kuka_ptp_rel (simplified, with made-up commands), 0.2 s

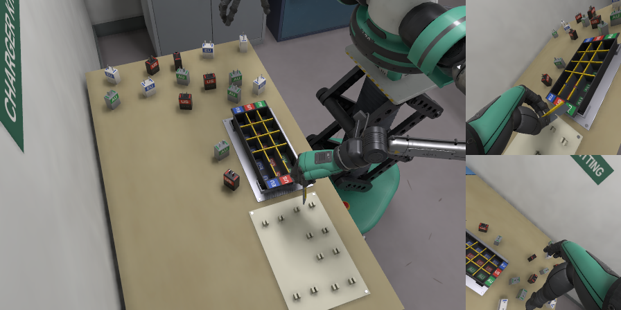R joints 116 52 -73 121 80 -97 67, 451 -128 1132, 0 0 -100, 100 0 0, 96, tips 15 -12 123, 21 106 124, 4 106 125, -13 107 122, -28 104 102. L joints 51 89 -49 123 83 -43 3, 466 277 909, 7 -4 -100, -84 53 -8, 0, tips 15 -40 124, 23 -54 125, 6 -53 125, -11 -43 56, -22 -42 51. Torso joints 220. Base. Camera 857 701 1751, -24 -54 -80, -92 40 0

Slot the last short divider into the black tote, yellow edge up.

L: PTP_REL {A1 0.66, A2 -4.51, A3 0.79, A4 -2.49, A5 5.12, A6 -3.29, A7 -10.38}
